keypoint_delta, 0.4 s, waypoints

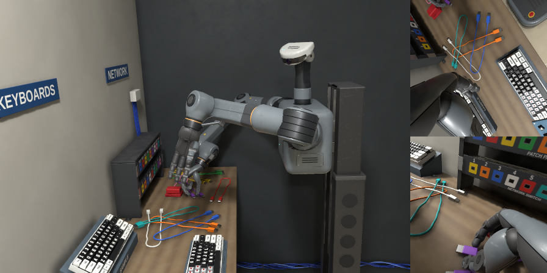R -98 659 1544, 4 91 -41, -99 -1 -13, 11, tips 25 23 125, 24 57 121, 6 44 75, -13 40 67. L -85 384 1085, -21 60 -77, 30 -71 -64, 96, tips 17 13 122, 29 -106 123, 6 -107 125, -18 -107 121. Base. Camera 674, -1 25 97, 100 5 0

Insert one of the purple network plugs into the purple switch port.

R501502500522501504477500498t498481499i501508502m500500500r500500500 L500500500 B500500500
